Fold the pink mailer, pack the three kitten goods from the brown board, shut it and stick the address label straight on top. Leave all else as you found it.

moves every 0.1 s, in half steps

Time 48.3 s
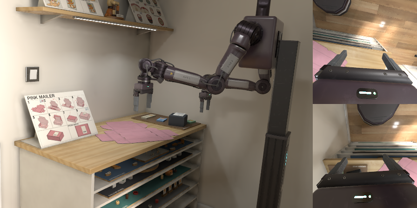C510 R589600777500600500451500413110e672547740 L487575631500600500452500412110e576539641

R502500500 L504498501
B501502499
B503507496
R502498500 B507515491
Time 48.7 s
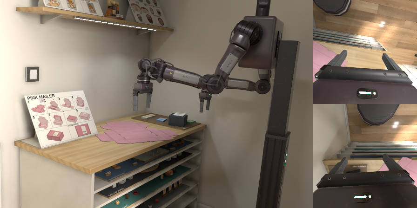C510 R589600776500600500451500413110e671547739 L486575632500600500451500413110e574539640

B511523486
B514530482
B517536479
B520541476
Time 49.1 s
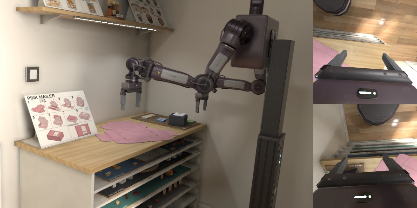C510 R582600772500600500447500416110e663547730 L472575633500600500447500415110e561538637

B522546473
B524550470
B526553467
B527556466
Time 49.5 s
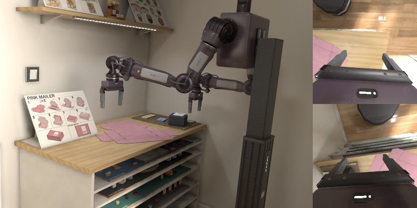C510 R570600764500600500439500421110e647547716 L448575635500600500439500421110e537539632

B528557466
B529558465
B528557465
B527556466
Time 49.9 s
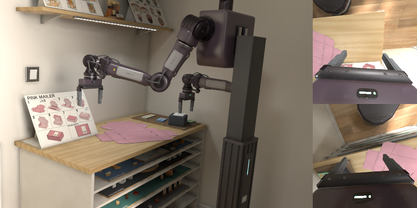C510 R553600756500600500430500429110e626547701 L416575643501600500430500428110e508539629

B526554468
B524550470
B522546472
L504496501 B520541475
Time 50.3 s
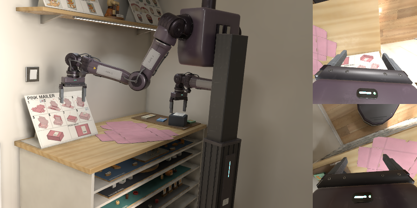C510 R542600752500600500424500435110e607547689 L396575650500600500425500434110e483539629

B517536479
B514529483
B511523486
B507516490
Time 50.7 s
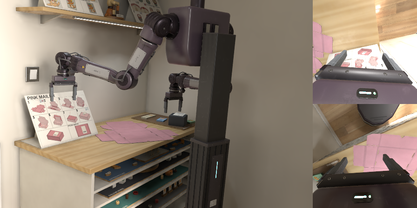C510 R533600749500600500421500439110e595547683 L381575657500600500421500439110e468539630

B504508495
hold
hold
hold
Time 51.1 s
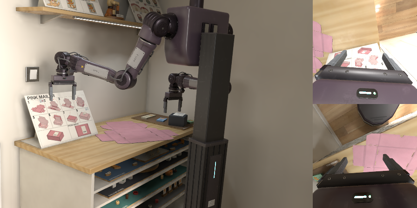C510 R533600749500600500420500440110e593547682 L381575657500600500420500439110e465539630

hold
hold
hold
hold
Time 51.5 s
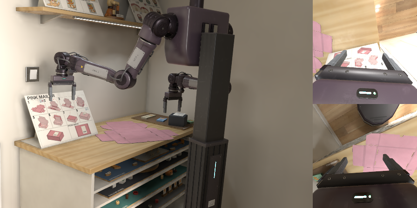C510 R532600749500600500420500439110e593547682 L380575657500600500420500439110e465538630

hold
hold
hold
hold
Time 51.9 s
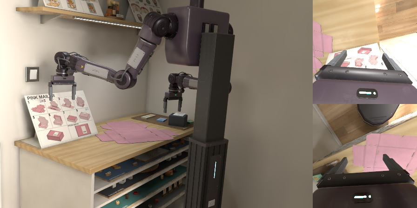C510 R532600749500600500420500440110e593547682 L380575657500600500420500439110e465539630

L501496504500504500500
L502494513498508502500
L504492521497514504500
L504490531495522505500
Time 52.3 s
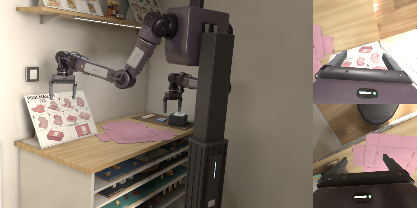C510 R532600749500600500420500440110e593547682 L380574661499600498416498446110e464538631

L504488542493528505500
L505486548493532507500
L507484555490538508500
L508482561488544508500
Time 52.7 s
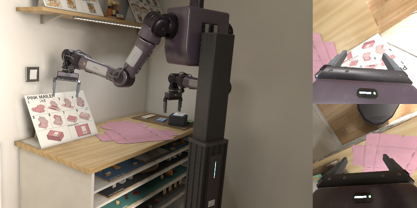C510 R532600749500600500420500440110e593547682 L381571672492599492405490471110e463537633

L509480565488548510500
L510478569485552513500
L510476571483556515500
L510474573480560518500
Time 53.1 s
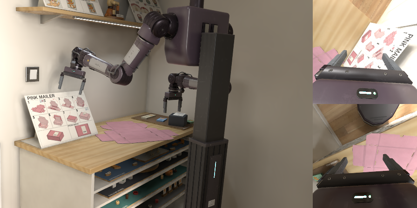C510 R532600749500600500420500440110e593547682 L382567688478596485403480514110e459534635

L507472575477562522500
L505472575477564524500
L506472573474566525500
L510476569472568527500
